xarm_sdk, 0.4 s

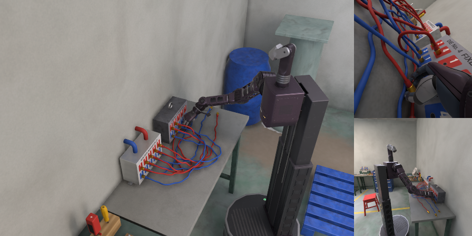R 477 -411 19, 31 -10 -95, 76 62 18, 22, tips 12 22 104, 20 57 106, 5 57 105, -8 34 55, -18 33 50. Base. Camera 683 1366 1508, -6 -78 -62, -99 10 -3
arm.set_servo_cartesian([476.5, -410.9, 19.5, 169.1, 15.7, 126.0])
arm.set_gripper_position(229)
arm.move_thumb(12.4, 22.4, 104.0)
arm.move_index(20.2, 56.7, 105.6)
arm.move_middle(5.2, 56.8, 105.4)
arm.move_ring(-8.1, 33.9, 55.4)
arm.move_little(-17.9, 32.7, 50.2)
base.move(0.0, 0.0, 0.0)

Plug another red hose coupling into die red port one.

arm.set_servo_cartesian([476.6, -410.9, 18.0, 169.5, 15.7, 125.8])
arm.set_gripper_position(209)
arm.move_thumb(12.4, 23.7, 104.4)
arm.move_index(20.3, 53.6, 105.6)
arm.move_middle(5.2, 54.5, 105.4)
arm.move_little(-17.7, 32.7, 50.3)
base.move(0.2, -0.1, 0.0)
